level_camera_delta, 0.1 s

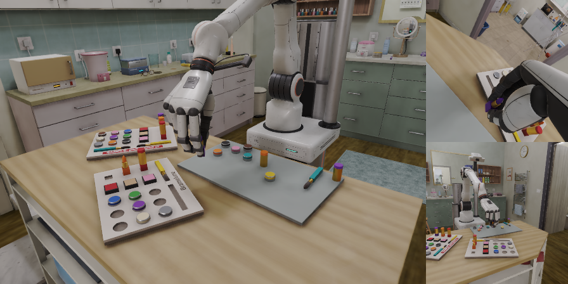R -47 311 682, 1 100 1, -44 1 -90, 9, tips 21 52 176, 34 86 179, 9 79 176, -14 61 79, -31 60 72. Base. Camera 421, -1 40 91, 100 3 0

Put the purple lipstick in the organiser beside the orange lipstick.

R450500502499490501491t503509497i498490497m500501500r500500500l501500500
